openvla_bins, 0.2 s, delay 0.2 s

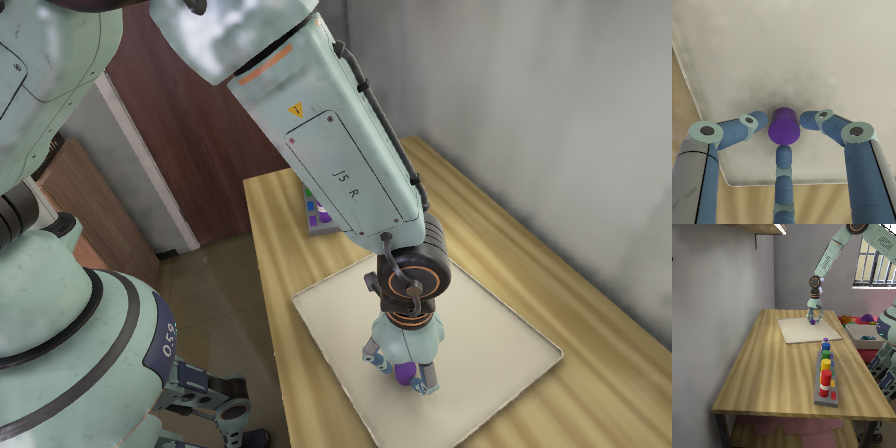R 108 221 517, 11 75 65, 99 -5 -11, 38, tips 0 -28 147, 23 13 147, -23 13 147. Base. Camera 551, -11 -75 -66

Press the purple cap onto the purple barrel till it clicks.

128 128 128 128 128 128 26 128 131 128 126 127 128 130 127 128 128 128 128
